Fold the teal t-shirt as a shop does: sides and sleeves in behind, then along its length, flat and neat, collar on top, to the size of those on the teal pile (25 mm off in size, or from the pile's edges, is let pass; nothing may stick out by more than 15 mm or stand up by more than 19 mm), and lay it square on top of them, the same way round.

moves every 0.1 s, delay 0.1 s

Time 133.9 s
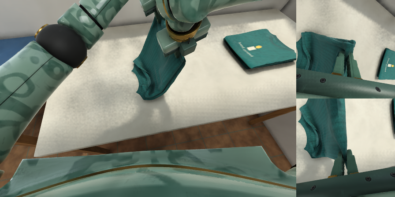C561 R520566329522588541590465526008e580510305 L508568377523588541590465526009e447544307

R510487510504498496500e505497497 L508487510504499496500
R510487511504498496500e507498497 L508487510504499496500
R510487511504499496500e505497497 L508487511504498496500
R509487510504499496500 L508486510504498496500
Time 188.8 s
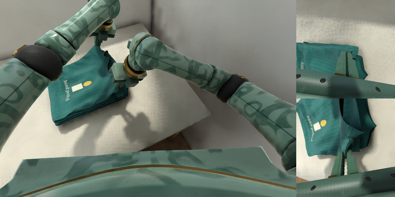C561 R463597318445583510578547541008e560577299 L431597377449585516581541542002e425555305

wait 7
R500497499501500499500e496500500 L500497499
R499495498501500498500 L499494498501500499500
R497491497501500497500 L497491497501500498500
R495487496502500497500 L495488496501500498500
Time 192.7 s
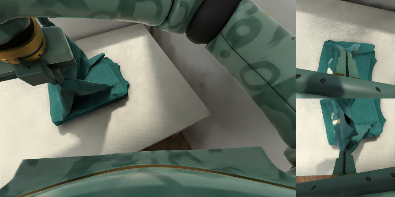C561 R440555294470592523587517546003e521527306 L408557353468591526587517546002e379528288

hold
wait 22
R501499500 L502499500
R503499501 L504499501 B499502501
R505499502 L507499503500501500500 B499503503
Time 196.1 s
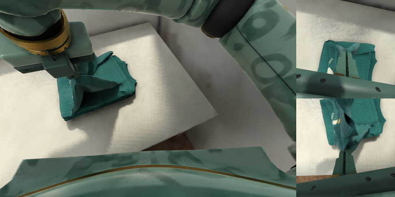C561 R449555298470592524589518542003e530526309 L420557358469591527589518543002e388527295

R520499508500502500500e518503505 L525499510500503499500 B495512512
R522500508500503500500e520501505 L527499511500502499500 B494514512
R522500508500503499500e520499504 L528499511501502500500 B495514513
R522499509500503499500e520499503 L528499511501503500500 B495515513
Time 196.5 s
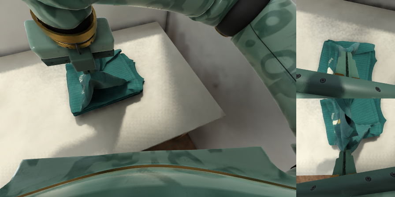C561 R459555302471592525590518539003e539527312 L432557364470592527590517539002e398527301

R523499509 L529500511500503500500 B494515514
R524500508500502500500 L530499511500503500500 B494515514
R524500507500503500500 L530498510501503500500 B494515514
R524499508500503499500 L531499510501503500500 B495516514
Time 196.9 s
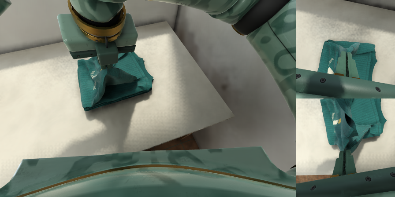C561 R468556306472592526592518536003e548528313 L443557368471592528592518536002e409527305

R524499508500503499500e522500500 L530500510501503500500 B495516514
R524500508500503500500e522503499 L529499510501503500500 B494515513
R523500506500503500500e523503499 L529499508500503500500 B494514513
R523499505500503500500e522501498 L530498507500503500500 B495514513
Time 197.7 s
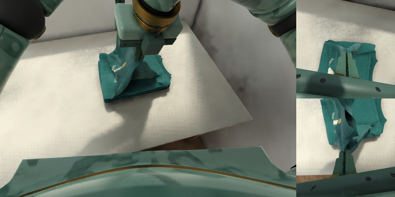C561 R488556312475592528594517528003e569529312 L469557376474591531594518528002e436526308

R516499504500502500500 L521500505500502500500 B496510509
R515499504 L519499505500502500500 B497509508
R513499502500501500500 L516499504501502500500 B497508507
R511500502500501500500 L514499503 B497507506
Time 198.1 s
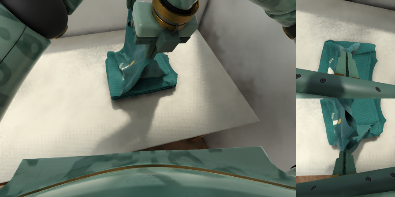C561 R495556314475592529595517525003e576529310 L478557379474591531595518525002e448524307

R509500501500501500500 L511499502500501500500 B498506505
R507499501500501500500 L509499501 B499504504
R504499501 L506500501 B499503503
R502500500
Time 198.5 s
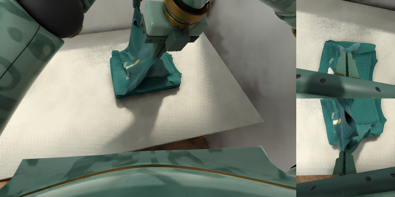C561 R499556315476592529596518524003e580529309 L483557380475591532595518524002e456522305

R501500499 L500498500
hold
hold
hold
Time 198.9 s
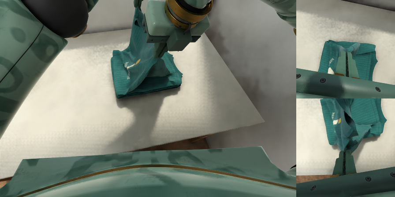C561 R500556315476592529596518524003e581529308 L484557380475591532595518524002e458522304

hold
hold
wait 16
B499503500
B498507500
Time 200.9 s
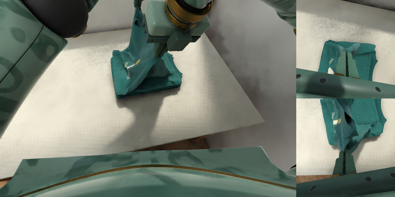C561 R500556315476592529596518524003e581529308 L484557380475591532595518524002e458522304

B498512500
B497517500
B495521500
B494526500
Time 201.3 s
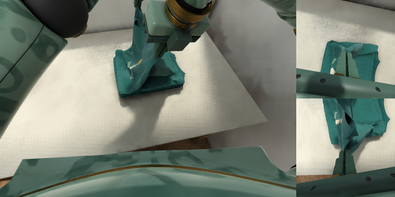C561 R500556315476592529595518524003e581529308 L484557380475591532595518524002e458522304

B493531500
B492535500
B492539500
B491542500
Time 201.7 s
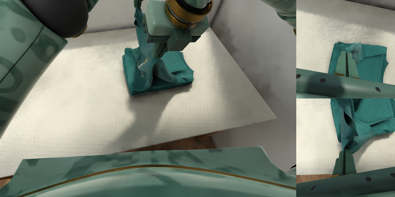C561 R500556315476592529596518524003e581529308 L484557380475591532595518524002e458522304

B490546500
B489549500
B488552500
B488555500
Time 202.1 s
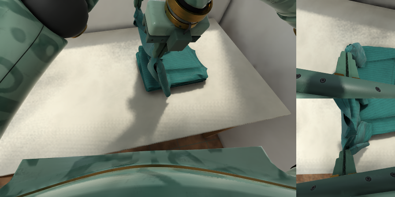C561 R500556315476592529596518524003e581529308 L484557380475591532595518524002e458522304

B488556499
B487557500
B487559500
B487560500
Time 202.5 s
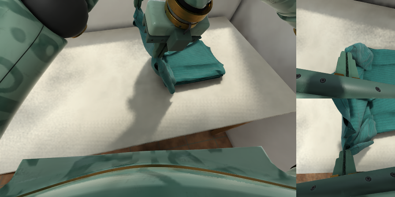C561 R500556315476592529596518524003e581529308 L484557380475591532595518524002e458522304

B487561500
B487561500
B487560500
B486559500
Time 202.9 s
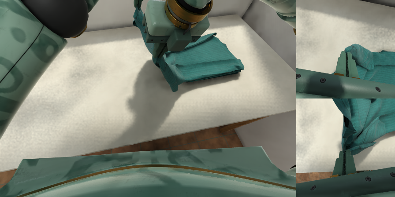C561 R500556315476592529596517524003e581529308 L484557380475591532595518524002e458522304

B487557500
B488557500
B488555500
B488553500
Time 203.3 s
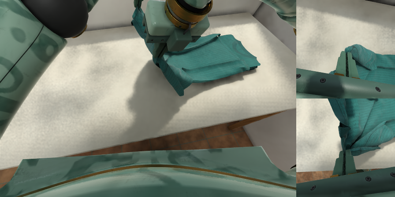C561 R500556315476592529596517524003e581529309 L484557380475591532595518524002e458522304

B489550500
B490547500
B490543500
B491540499
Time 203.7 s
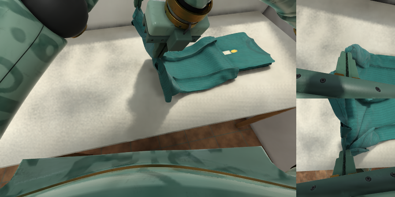C561 R500556315476592529596517524003e579529308 L484557380475591532595518524002e456522303

B492536500
B493531500
B494527500
B495523500
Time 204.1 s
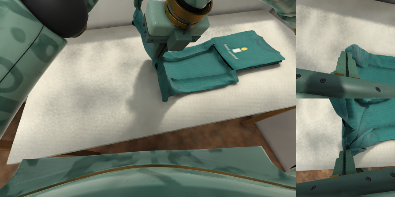C561 R500556315476592529596517524003e581529308 L484557380475591532595518524002e458522304

B496519500
B497513500
B498508500
hold
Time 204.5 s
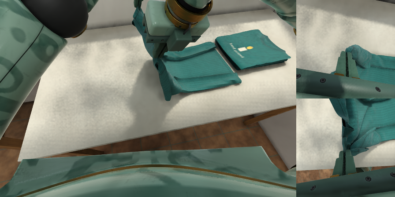C561 R500556315476592529596517524003e581529308 L484557380475591532595518524002e458522304

hold
hold
hold
hold
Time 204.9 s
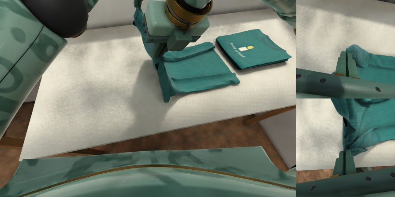C561 R500556315476592529596518524003e581529308 L484557380475591532595518524002e458522304

hold
hold
hold
hold
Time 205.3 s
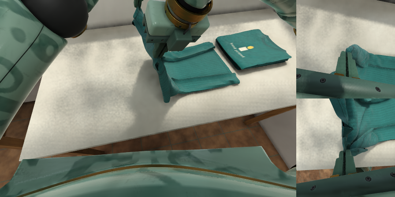C561 R500556315476592529596518524003e581529308 L484557380475591532595518524002e458522304

hold
hold
hold
hold
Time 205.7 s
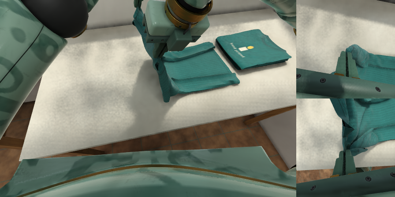C561 R500556315476592529596518524003e581529308 L484557380475591532595518524002e458522304

hold
hold
hold
R499501499501500498500 L499501499500500498500
R497503498501500497500 L497503498501500497500
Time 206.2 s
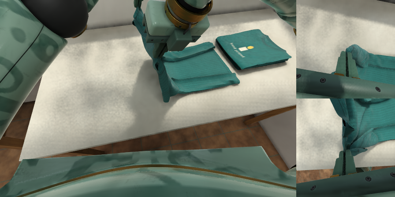C561 R500556315476592530596517524003e580529309 L484557380475591532596517524002e456522304

R494505496501500497500 L493505496501500496500
R491507495501500496500 L491507495501500496500
R489509493501500496500 L489510494501500496500
R488511492501500496500 L487512493501500496500
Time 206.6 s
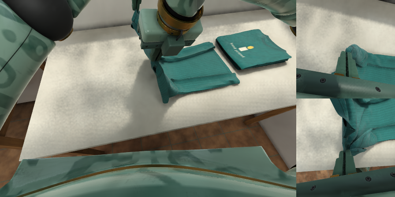C561 R497558314481593531596512524003e576527310 L481559379480592534596512524002e447526307

R486513493501500496500 L486513492501500496500
R485514493501500497500 L485514492500500496500
R485515492501500497500 L485515492500500496500
R485515492501500496500e477505504 L485516493501500496500
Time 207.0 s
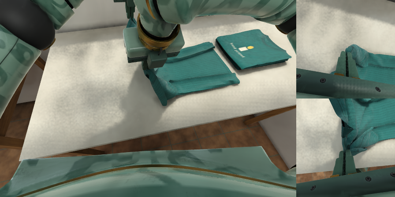C561 R491564311486594532597506524003e568527312 L475566376485592535597506524002e433533309

R486515493501500496500 L485515494501500496500
R487515494501500497500 L486515495501500496500
R488515495501500497500 L488516495501500496500
R488516495501499496500 L489516495501500496500
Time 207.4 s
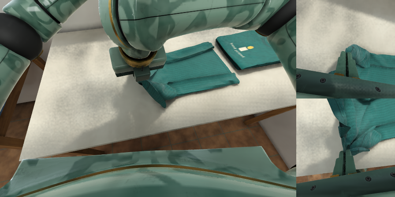C561 R485572308492594533597500524003e556529313 L468574373492593537597499524002e419542307

R488517495501500495500 L488517496501500496500
R488518495501500496500 L487519496501500496500
R488519496501500496500e480512499 L488520496501500496500
R489520496501500496500 L488520496501500495500
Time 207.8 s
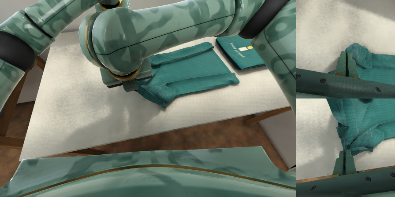C561 R480579307498594535597493524003e549530313 L464581372497592538597494524002e413547305

R489521496502500496500 L488520496501500495500
R488521495502499496500 L488520496501500496500
R488520495501499496500 L489520497501500496500
R490519496501500496500 L490520497502500495500
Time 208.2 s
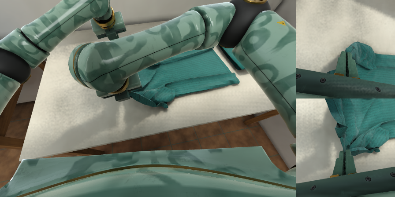C561 R475589305504593536596486524003e539535312 L458590370503592539596487524002e405554301

R491518497501500496500e483511495 L491519497502500495500
R491517497501500496500e483513494 L491517497501500496500
R491517497501500496500e484512494 L491517497501500496500
R492516497501500497500e485511494 L491517497501500497500
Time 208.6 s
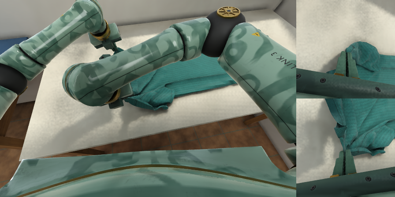C561 R470598304511592538595479523003e530541309 L453600369510591541595479524002e398562295

R492516497501500497500 L492517497501500497500
R491517497501499497500 L492516498501500497500
R491517497501499497500 L491517498501500496500
R492517497501500497500 L491517497501500496500
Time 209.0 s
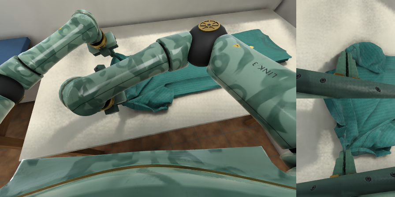C561 R466605303515591539594474523003e525544307 L450606368513590542594475524002e395565291

R492516497501500497500 L492517497501500497500
R493515497501500498500 L493515498501500497500
R494514497501500498500e490513492 L493514498501500497500
R494513497501500497500 L494513498501500497500
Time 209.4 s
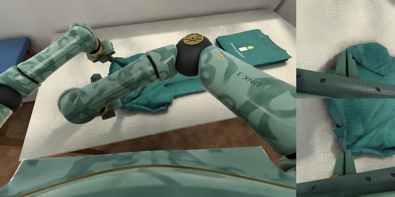C561 R463612302519590540593470523003e519549304 L446614367518588543592470523002e392569287

R495511498501500497500 L495511498501500497500
R496508499501500497500 L496508499501500497500
R498505499501499497500e494508493 L498506499501500497500
R499503499501499497500e497509494 L499503499501500497500
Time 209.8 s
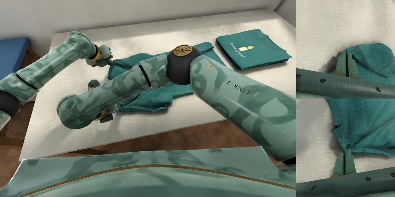C561 R460618301524588541591465522003e514553300 L444619367522587544591465523002e390572284

Re498506497
hold
hold
hold
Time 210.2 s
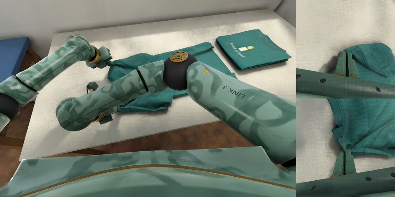C561 R460619301526587542590462523003e514556299 L444620366524586545590463523002e389573283

R500500499
hold
L500500500
R500501499500500501500 L498501499500500501500
R499502499 L496502499
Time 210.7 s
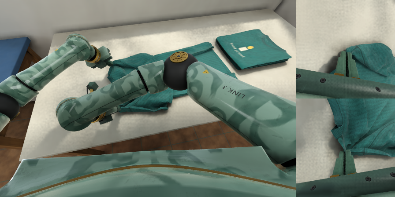C561 R460619301526587542590463523003e514556299 L444620367524586545590463523002e389573283

R499503498499500502500 L494504499499500501500
R499504498 L492504499499500502500
R499504499500500502500 L492503498
R498503499500501503510 L492502498500500503510
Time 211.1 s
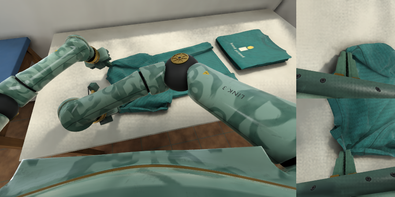C561 R460620301524588541591465523003e514557299 L441622366523587544591465523002e389572282

R496501498499500505500 L492501498499500505500
R494501498498500506517 L493501498498500506511
R493501498498500506500 L494501498498500506500
R493501497498500507508 L494501498498500507508
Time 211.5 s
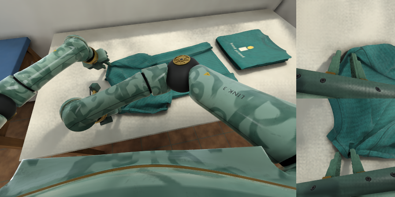C561 R458621300518590540593471523024e516559299 L438623366517589543593471523024e388572282

R494501497498500508500 L494500498498500508500
R495501498498500508508 L495500498498500508508
R495500498498500508500 L495501498498500508500
R494500498499500507500 L494500498498500507500
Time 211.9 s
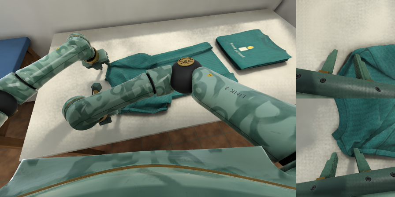C561 R455622300508593537596483524040e519562300 L435623365507591540596482524040e389570284

R492500498499500505500 L493499498499500505500
R491500498499500504500 L492500497499500504500
R490500497499500504500 L490500496499500504500
R490500496499500504500 L490500497499500504500
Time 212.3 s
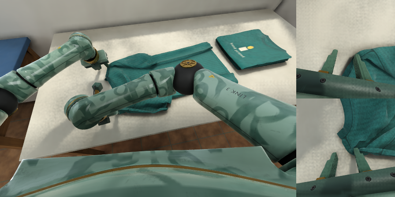C561 R452622299500594535597491524040e521563300 L432623364499592538597491524040e390570285

R490500497499500504500 L490500497499500504500
R491500497499500504500 L491500497499500504500
R493500497499500504500 L493500498499500504500
R496498498499500503500 L495498499499500503500
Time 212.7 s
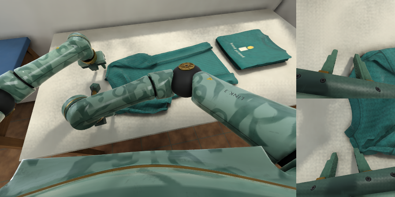C561 R447622298495594534597497524040e520565298 L428624363493593537597497524040e388569285

R499495499499500502500 L498495499499500502500
R499491500500500502500 L499491499
R500487500500500502500 L500486499500500501500
R501483500500500501503 L499482499500499502503
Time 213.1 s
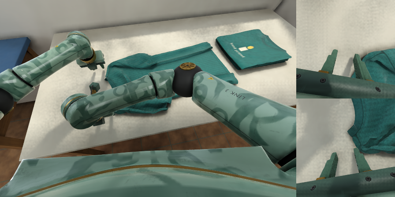C561 R446620297491594533597501524040e521565299 L426622363490593536597501524040e388568285

R501479500500500501500 L500480499
R500478500499500502500 L500478500500500502500
R500478500 L500477499
R500479499500500501500 L500479499499500501500
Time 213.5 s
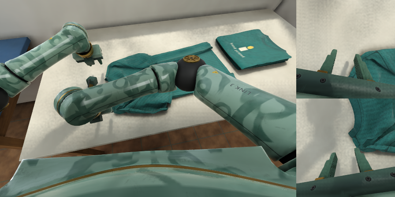C561 R446612298488594532597504524043e522560302 L426613363488593536597503524043e387564287

R500481499500500501500 L499482499499500502500
R500485500500500501500e502496502 L500484500
R500490500500500502500e502499501 L501489500499500501500
R500494499 L500494500
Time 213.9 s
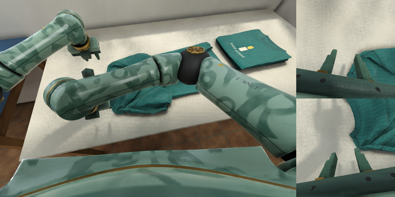C561 R446604298487594532597506524043e522556303 L426605362486593535597506524043e387560288

L500498499500500501500
hold
hold
hold
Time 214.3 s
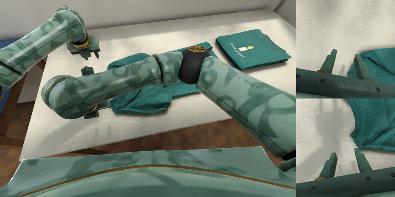C561 R446602297485594532597507524043e522556304 L426604362485592535597507524043e387560289

B500498501
B502490503
B504479507
B507469511
B509460515
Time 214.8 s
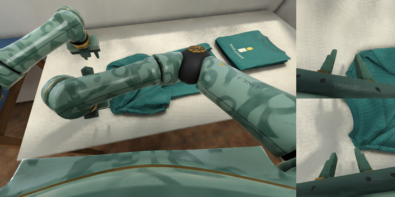C561 R446602298486594532597506524043e523556304 L426604363485592535597507524043e388560289

B511452517
B512445519
B513440521
B514438523
